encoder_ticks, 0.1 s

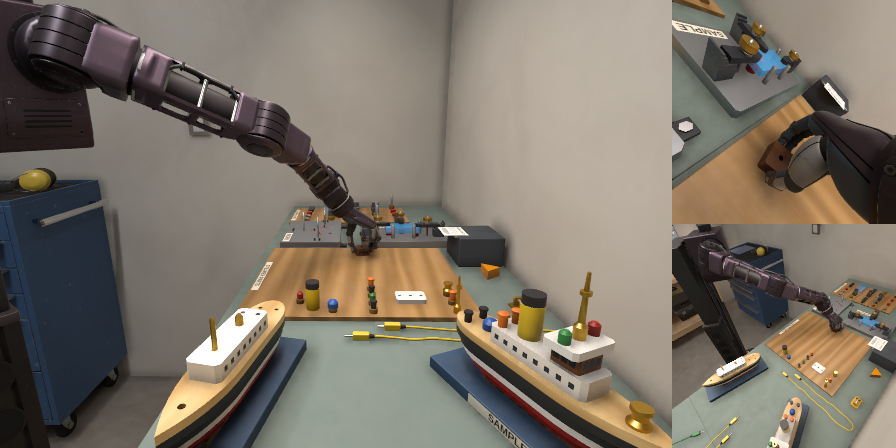R joints 66 28 -102 43 45 -47 89, 631 -309 28, 1 -1 -100, 73 -68 2, 32, tips 13 16 105, 20 60 105, 5 60 105, -8 34 56, -18 33 50. Torso joints 805. Base. Camera -197 -857 357, 77 59 -26, 61 -80 -1
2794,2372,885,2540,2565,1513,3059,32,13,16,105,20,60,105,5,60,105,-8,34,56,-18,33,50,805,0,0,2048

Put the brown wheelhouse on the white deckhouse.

2793,2371,885,2539,2565,1513,3059,14,15,40,99,19,51,103,5,53,102,-8,34,53,-17,33,48,805,0,0,2048
